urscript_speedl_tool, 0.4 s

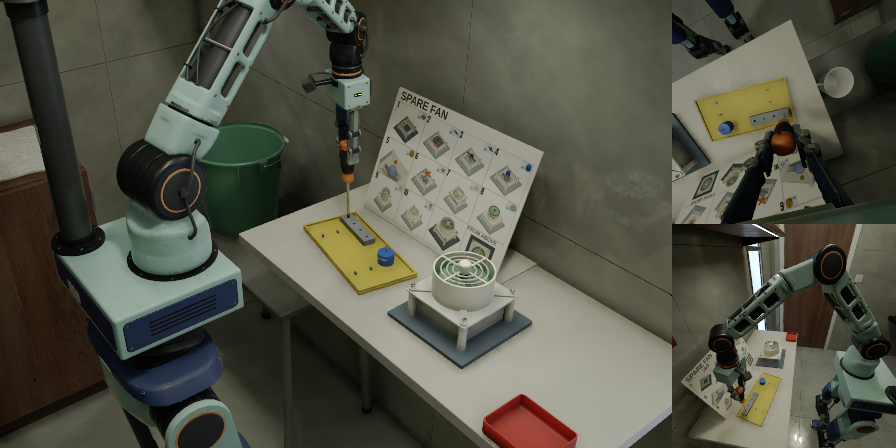R 25 760 1496, 2 100 1, -46 0 89, 31. Base. Camera 955, 0 54 84, 100 0 0

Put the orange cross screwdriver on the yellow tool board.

speedl(in_tool([0.000, 0.000, 0.015, 0.00, 0.00, 0.00]), a=5)
rq_move(255)
set_base([0.000, 0.000, 0.000])
